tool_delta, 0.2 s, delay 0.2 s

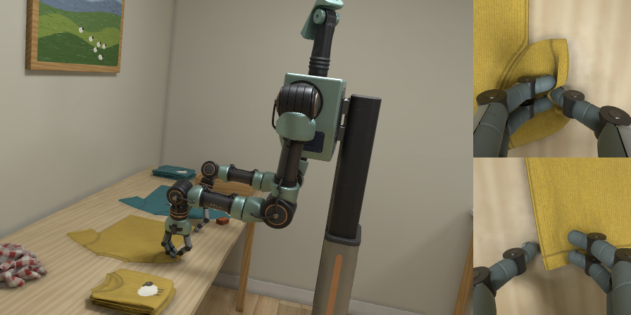R -104 626 1660, -22 94 -27, -94 -13 31, 32, tips 0 -25 145, 12 24 147, -12 24 147. L -127 631 1400, 1 98 21, 96 4 -26, 0, tips 0 7 142, 12 -5 144, -12 -6 143. Base. Camera 646, 2 19 98, 99 -12 0

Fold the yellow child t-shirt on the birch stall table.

R499504503499500500477t500514496i500488497m500487497 L500501504499500500500t500483490i500511494m500511496 B500500500
